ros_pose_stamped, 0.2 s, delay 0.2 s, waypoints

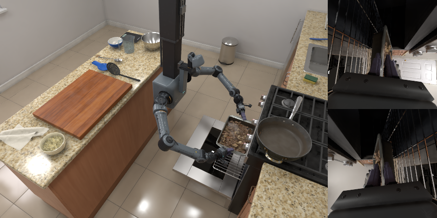R 647 -183 628, 51 83 -23, 9 -31 -95, 16. L 632 185 628, 58 -78 -23, -7 -33 94, 16. Base. Camera 747 -1295 2130, -38 59 -72, 85 53 -2
right_pose: {position: {x: 0.6471, y: -0.1827, z: 0.6278}, orientation: {x: -0.774, y: 0.122, z: -0.240, w: 0.573}}
right_gripper: {position: 0.0158}
left_pose: {position: {x: 0.6316, y: 0.1852, z: 0.6278}, orientation: {x: 0.771, y: 0.149, z: 0.266, w: 0.559}}
left_gripper: {position: 0.0156}
base: {forward: 0.0000, left: 0.0000, turn_left: 0.000}

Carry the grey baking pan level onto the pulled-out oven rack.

right_pose: {position: {x: 0.7085, y: -0.1790, z: 0.5828}, orientation: {x: -0.774, y: 0.141, z: -0.255, w: 0.562}}
right_gripper: {position: 0.0005}
left_pose: {position: {x: 0.6899, y: 0.1873, z: 0.5837}, orientation: {x: 0.780, y: 0.129, z: 0.260, w: 0.555}}
left_gripper: {position: 0.0000}
base: {forward: -0.0003, left: -0.0001, turn_left: -0.001}
